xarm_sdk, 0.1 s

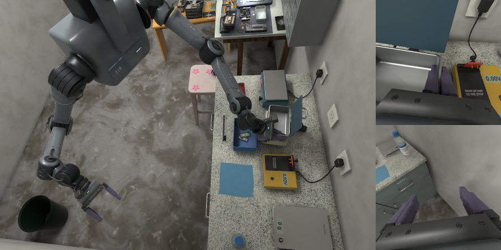R 331 -528 215, 78 -5 -63, -4 -100 3, 94. L 759 168 104, 72 35 -60, 39 -92 -7, 10. Base. Camera 821 -385 1148, -40 31 -86, 80 58 -16
right.set_servo_cartesian([331.0, -528.3, 214.5, 177.6, -50.9, -0.7])
right.set_gripper_position(850)
left.set_servo_cartesian([759.3, 168.3, 104.2, -173.4, -52.7, 17.6])
left.set_gripper_position(87)
base.move(0.0, 0.0, 0.0)

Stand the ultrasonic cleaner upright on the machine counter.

right.set_servo_cartesian([332.2, -528.1, 214.8, 177.6, -51.0, -0.7])
left.set_servo_cartesian([756.2, 168.4, 100.2, -173.4, -52.7, 17.6])
left.set_gripper_position(3)
